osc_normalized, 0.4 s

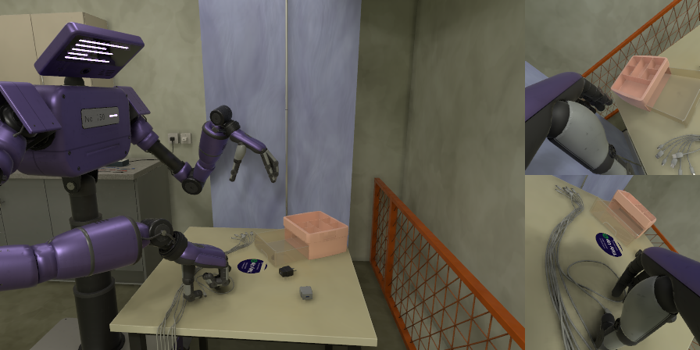R 615 -265 754, 7 6 -100, 74 66 9, 25, tips 29 46 195, 29 118 198, 11 76 130, -17 70 116, -37 69 105. L 705 293 1036, 0 0 -100, -100 0 0, 168, tips 26 18 216, 37 -182 218, 7 -183 219, -22 -184 213, -49 -181 180. Camera 920 -1317 1430, -10 97 -23, 99 10 -2

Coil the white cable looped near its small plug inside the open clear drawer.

[0.002, 0.000, -0.022, -0.007, 0.016, -0.014, 0.77, 0.000, 0.019, -0.004, 0.001, -0.036, 0.000, 0.000, 0.000, 0.000, 0.000, 0.000, 0.000, 0.000, 0.000, 0.000, 0.000, 0.000, 0.000, 0.000, 0.000, 0.000, -1.00, 0.000, 0.000, 0.000, 0.000, 0.000, 0.000, 0.000, 0.000, 0.000, 0.000, 0.000, 0.000, 0.000, 0.000, 0.000]
